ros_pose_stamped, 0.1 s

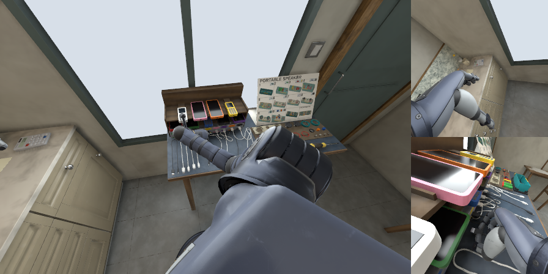R 463 -496 18, 29 -32 -90, -69 -72 4, 4, tips 18 33 106, 18 59 109, 7 45 63, -11 43 56, -22 42 51. L 607 60 454, 0 0 -100, -100 0 0, 96, tips 15 12 123, 21 -106 124, 4 -106 125, -13 -107 122, -28 -104 102. Base. Head -53 50. Camera 97 -61 690, 39 -51 -76, -79 -61 0
right_pose: {position: {x: 0.4629, y: -0.4963, z: 0.0180}, orientation: {x: 0.907, y: -0.357, z: 0.198, w: 0.101}}
right_gripper: {position: 0.0043}
right_thumb: {thumb_x: 0.0179, thumb_y: 0.0329, thumb_z: 0.1064}
right_index: {index_x: 0.0180, index_y: 0.0595, index_z: 0.1087}
right_middle: {middle_x: 0.0066, middle_y: 0.0449, middle_z: 0.0629}
right_ring: {ring_x: -0.0105, ring_y: 0.0433, ring_z: 0.0560}
right_little: {little_x: -0.0222, little_y: 0.0420, little_z: 0.0512}
left_pose: {position: {x: 0.6073, y: 0.0601, z: 0.4543}, orientation: {x: 0.707, y: -0.707, z: 0.000, w: 0.000}}
left_gripper: {position: 0.0960}
left_thumb: {thumb_x: 0.0151, thumb_y: 0.0120, thumb_z: 0.1231}
left_index: {index_x: 0.0211, index_y: -0.1056, index_z: 0.1242}
left_middle: {middle_x: 0.0040, middle_y: -0.1062, middle_z: 0.1253}
left_ring: {ring_x: -0.0126, ring_y: -0.1069, ring_z: 0.1215}
left_little: {little_x: -0.0281, little_y: -0.1044, little_z: 0.1022}
base: {forward: 0.0000, left: 0.0000, turn_left: 0.000}
head: {pan: -0.917, tilt: 0.868}

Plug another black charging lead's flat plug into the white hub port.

right_pose: {position: {x: 0.4723, y: -0.5038, z: 0.0183}, orientation: {x: 0.907, y: -0.357, z: 0.197, w: 0.101}}
right_gripper: {position: 0.0003}
right_thumb: {thumb_x: 0.0177, thumb_y: 0.0390, thumb_z: 0.1035}
right_index: {index_x: 0.0190, index_y: 0.0534, index_z: 0.1056}
right_middle: {middle_x: 0.0066, middle_y: 0.0449, middle_z: 0.0628}
right_ring: {ring_x: -0.0107, ring_y: 0.0435, ring_z: 0.0557}
right_little: {little_x: -0.0219, little_y: 0.0420, little_z: 0.0512}
left_pose: {position: {x: 0.6081, y: 0.0599, z: 0.4539}, orientation: {x: 0.707, y: -0.707, z: 0.000, w: 0.000}}
base: {forward: 0.0002, left: 0.0000, turn_left: 0.000}
